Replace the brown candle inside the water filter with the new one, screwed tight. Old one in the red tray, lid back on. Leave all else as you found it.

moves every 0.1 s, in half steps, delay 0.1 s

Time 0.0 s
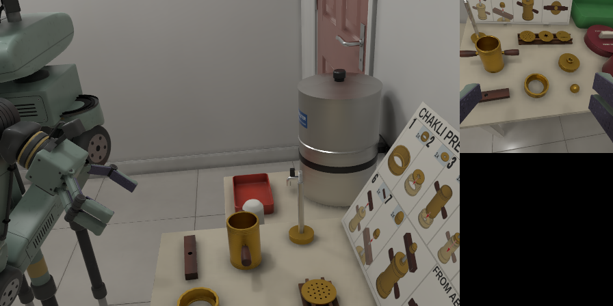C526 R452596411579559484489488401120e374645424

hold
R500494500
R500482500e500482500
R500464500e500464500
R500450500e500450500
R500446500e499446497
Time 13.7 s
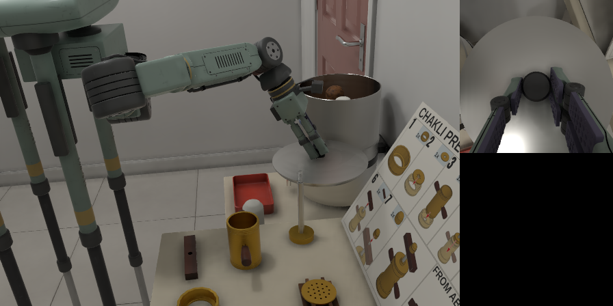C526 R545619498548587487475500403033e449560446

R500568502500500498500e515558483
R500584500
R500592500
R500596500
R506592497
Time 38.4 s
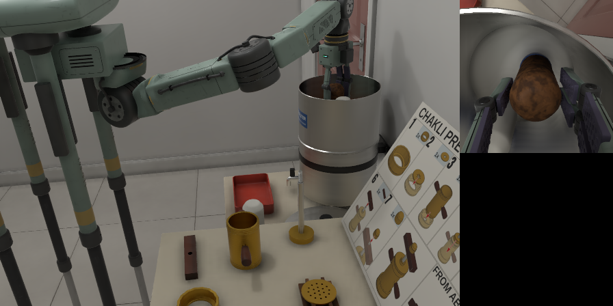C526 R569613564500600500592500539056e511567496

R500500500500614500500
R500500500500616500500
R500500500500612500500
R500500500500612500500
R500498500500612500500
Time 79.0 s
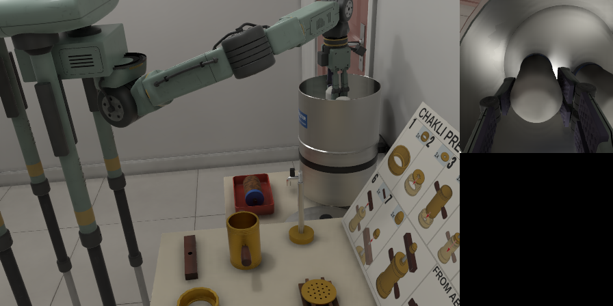C526 R568615564500600500502500400049e509561496

R500500498500602500500e498494500
R500500498500592500500e502506498
R500500498500570500500
R500500498500556500500
R500500498500550500500
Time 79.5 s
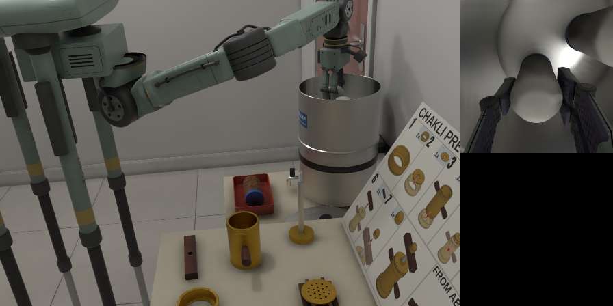C526 R568615564500600500433500425049e509561496

R498500498500552500500
R500500496500556500500
R498500498500548502500
R500500498500530502500
R500500498
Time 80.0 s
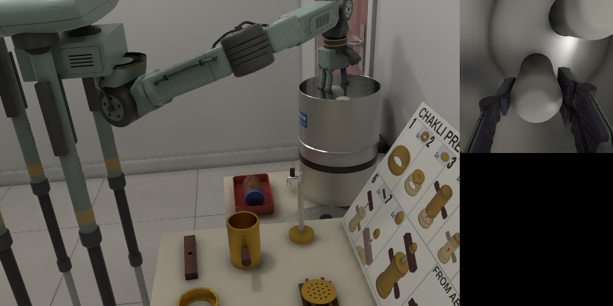C526 R568615564500600500412501452050e508559497

hold
hold
R500500498498508500510
R500500498498508500509
hold
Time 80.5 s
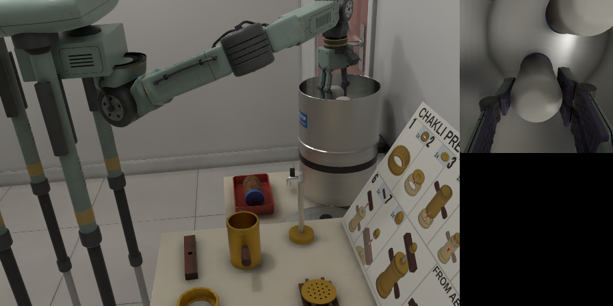C526 R568615564500600500411500454054e508559497

R500500500
R500490500500500500500
R500470500500496500500
R500442500500492500500
R500414500500486500500
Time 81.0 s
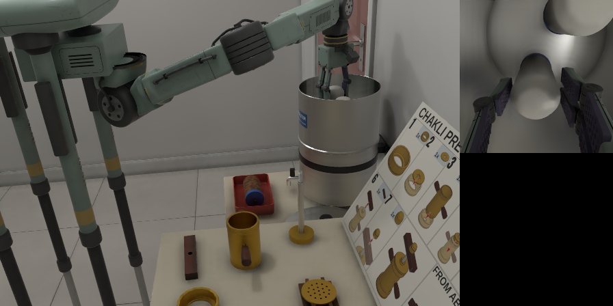C526 R568611564500600499411500454059e508556498

R495398490500482500504e487470509
R487402471500480498500e489486491
R479426442497478494500e476492456
R470462412497480490500
R462488393495482488500
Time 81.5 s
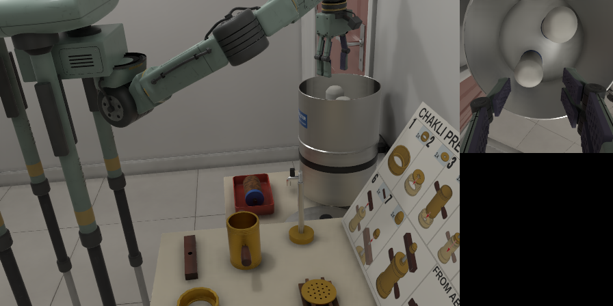C526 R565589556504600499420502440062e501551490

R460498389495482488500
R460500391495482488500
R460502389495482490500
R460508391493482489500
R460520393491480489500e422530419
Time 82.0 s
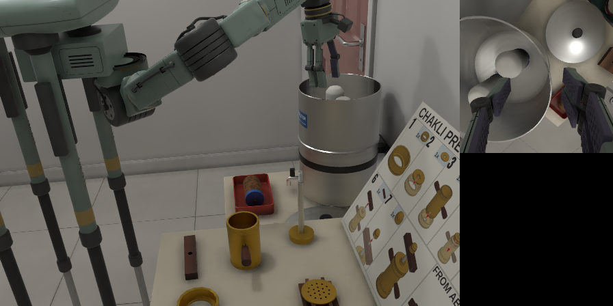C526 R555589527515599497432508428062e482552466

R463542401491478487500
R468566414491476487500
R476586438489478487500
R484602457489478487500
R490610473489480487500
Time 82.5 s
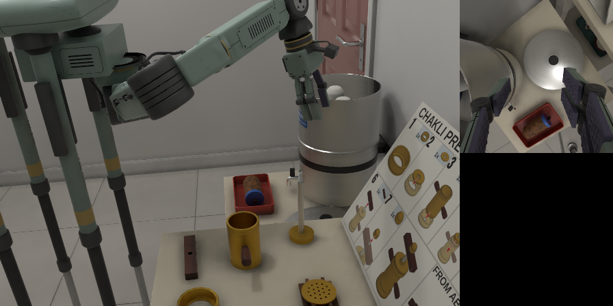C526 R547604506529595492448509415062e464566448

R492616479489482487500
R492614483489482489500
R492614483489482489500
R493610485489482489500
R490612483489482489500
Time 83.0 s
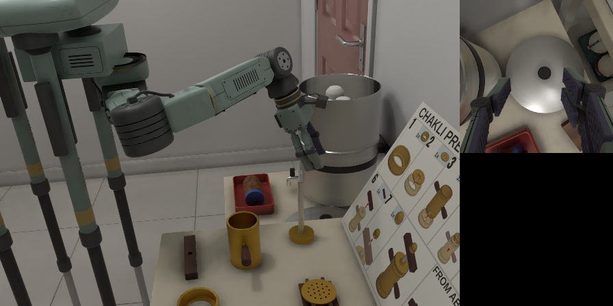C526 R545634501541591489465505407062e456580442

R493592487489486489500
R495566490491490493500
R497538494496494496500
hold
hold
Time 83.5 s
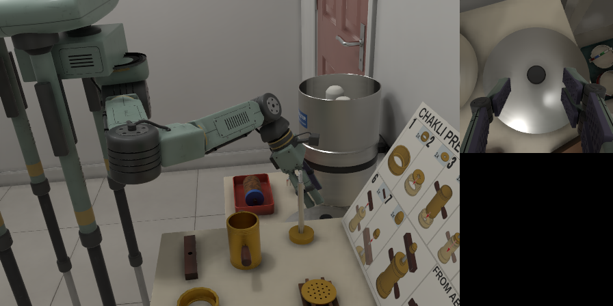C526 R544652498548587487475500403063e453588440

R500500500500500500500
hold
hold
R502514500
R506530499
R512550497
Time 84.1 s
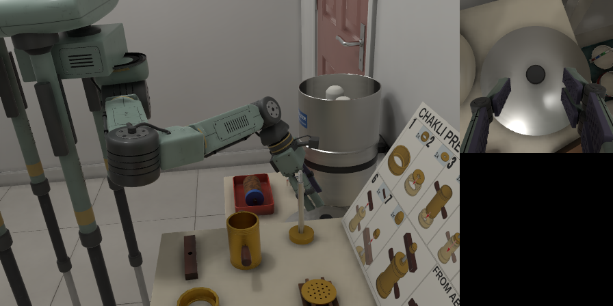C526 R544655498548587487475500403062e453590440

R516560497
R518556496
R520546496
R518534494
R514528495
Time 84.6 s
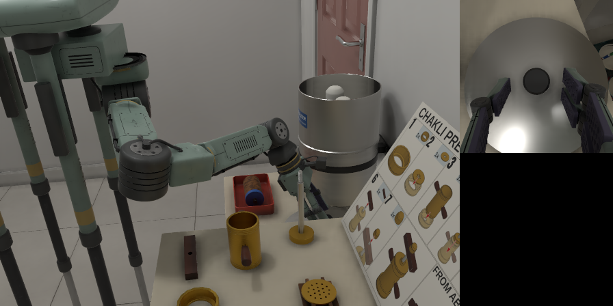C526 R549668497548587487475500403062e457598441

R508516497
hold
hold
R500498500500500500460
R500500500500500500460
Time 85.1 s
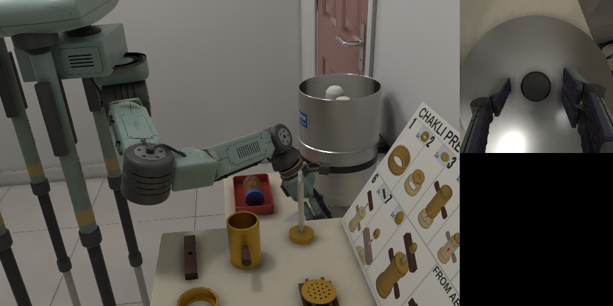C526 R550670497548587487475500403062e457599442

R500500500500500500460
R500500500500500500460
R500500500500500500460
R500502500500500500460
R500502500
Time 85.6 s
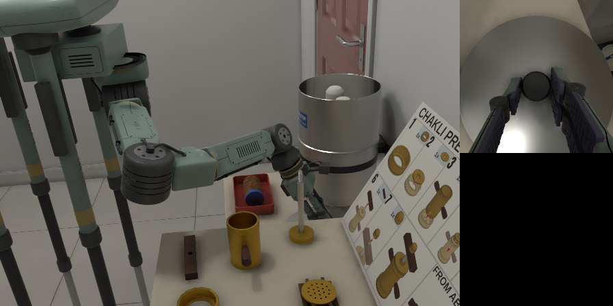C526 R550670497548587487475500403033e457599442

hold
hold
hold
hold
hold
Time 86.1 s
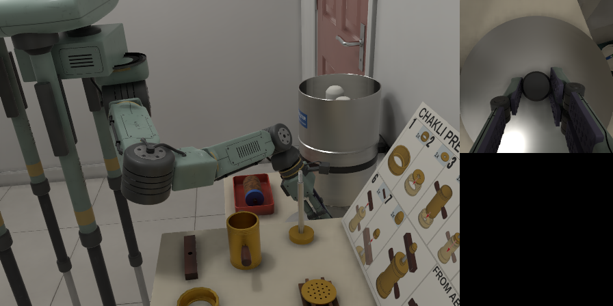C526 R550670497548587487475500403033e457599442

R500482500
R500460500
R498436500
R492426503
R482416506
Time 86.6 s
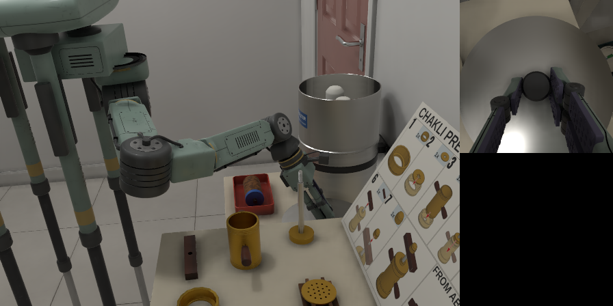C526 R549659497548587487475500403033e456593441

R476410506
R482402506500498500500
R490392503500496500500
R498384500500496500500
R500380498500496500500
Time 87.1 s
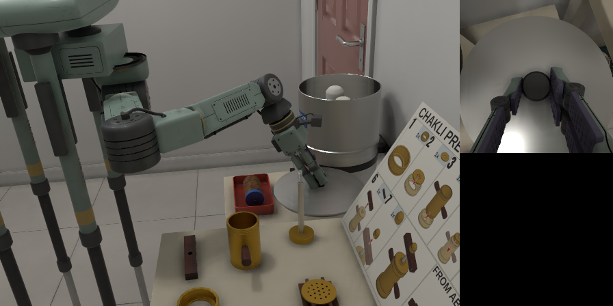C526 R545630498548587488477500403033e452579441

R500380498500494500500
R500380496500490500500
R499382494500488500500
R499382494500488500500
R500380498500488500500
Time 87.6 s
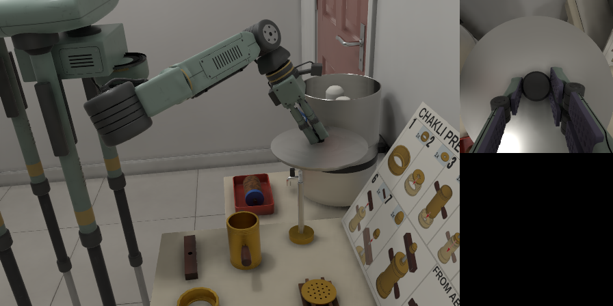C526 R545602497548587493485500401033e448567443

R505388508500486500500
R519408538500484500500
R532430571500484500500
R541464599500484498500e596492536
R544488609500484498500e602504539
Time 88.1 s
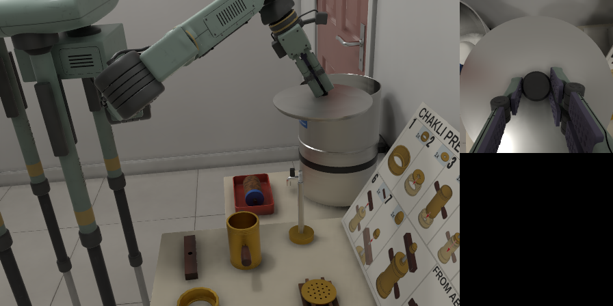C526 R551581512548587500500500400033e460558450

R546502610500486498500e594498546
R546500610500486498500e593498554
R544498613502486498500e597512558
R544502611502486498500e588508562
R543506605500486498500
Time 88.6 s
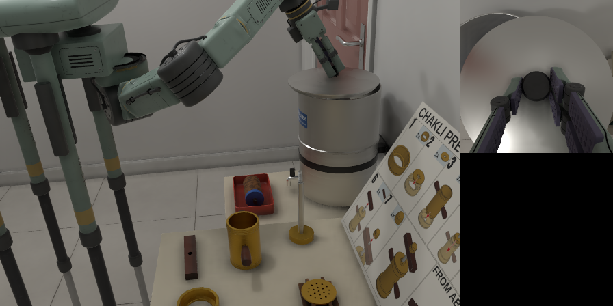C526 R562582538548587505511500401033e485559464

R539510597500488498500
R526522564502492498500
R513532531
R505524506
R500508500
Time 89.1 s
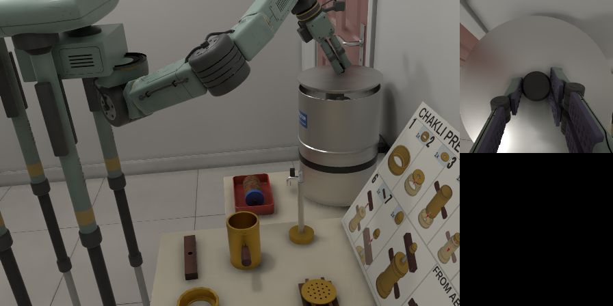C526 R568587553549587509517500402033e494560473

hold
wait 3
R498498498
hold
hold
hold
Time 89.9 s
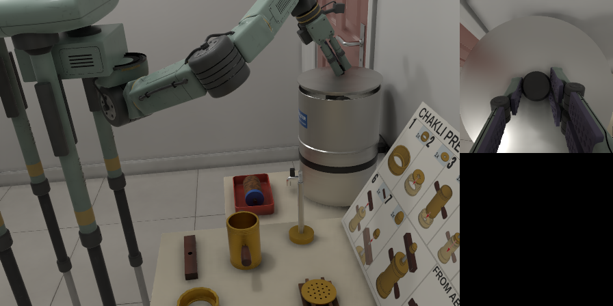C526 R567587553549587509517500402033e494560472

R500508500
R500516500
R500520498
R500516498
R500516500
R500514502
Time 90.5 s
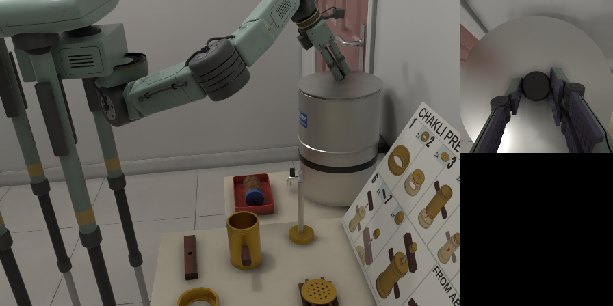C526 R568591552549587509517500402033e494562471

hold
R500506500
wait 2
R500504500500500500510
R500500500500500500513
hold
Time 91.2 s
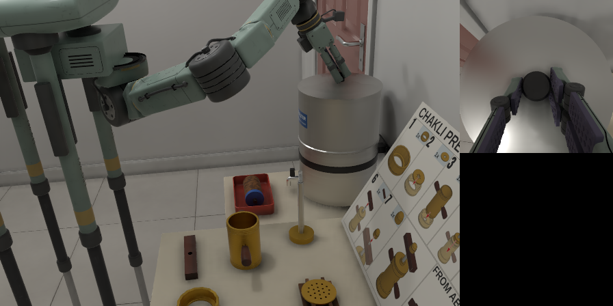C526 R568592552549587509517500402035e494562471

hold
hold
R498498500500500500516
R494488499
R484474497500500500540
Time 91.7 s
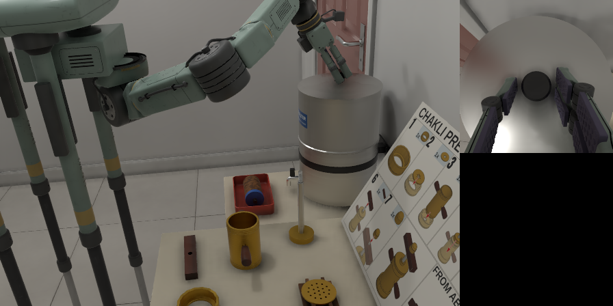C526 R567592552549587509517500402052e494562471

R467456495500500500534
R451444492
R437442488
R425446487
R425454487
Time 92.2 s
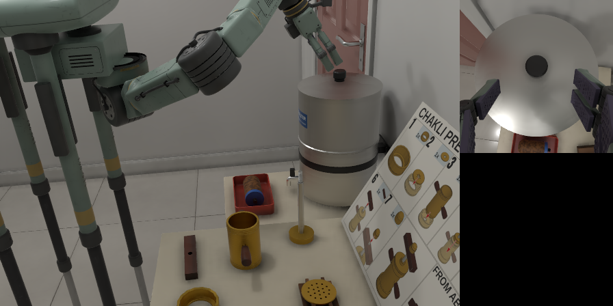C526 R556579550549586509517500402090e486555468

R431458488e472488482
R449468490e481492490
R467480493
R484490497
hold
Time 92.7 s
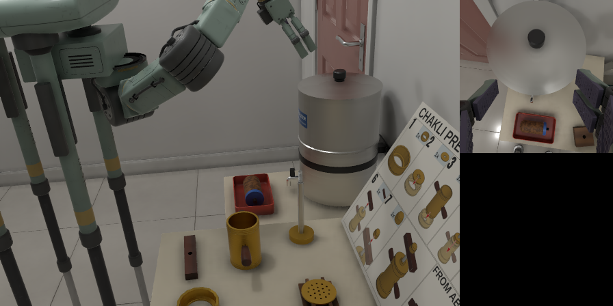C526 R542571548549587508517500401090e481553465

hold
hold
hold
hold
hold
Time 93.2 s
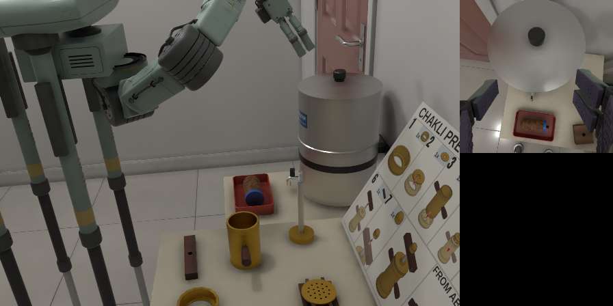C526 R542571548549587508517500402090e481553465

hold
hold
hold
hold
hold
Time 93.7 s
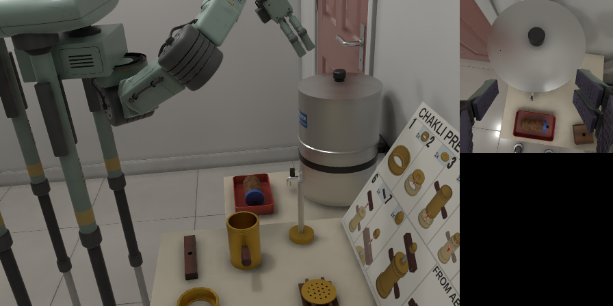C526 R542571548549587508517500402090e481553465

hold
hold
hold
hold
hold
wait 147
done
